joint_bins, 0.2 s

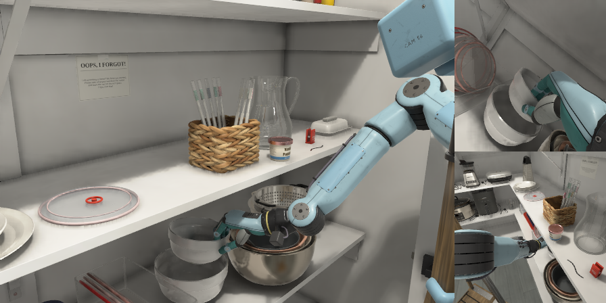R joints -3 68 49 115 -19 -42 -42, 603 464 1113, 21 52 -83, 32 76 56, 0, tips 16 38 123, 19 53 125, 5 49 124, -12 47 121, -28 53 108. Torso joints 890. Camera -336 491 1614, 96 -5 -26, -5 -100 0

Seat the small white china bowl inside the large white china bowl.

118 126 123 119 138 137 126 0 128 128 128 128 128 128 128 128 128 128 128 128 128 128 128 128
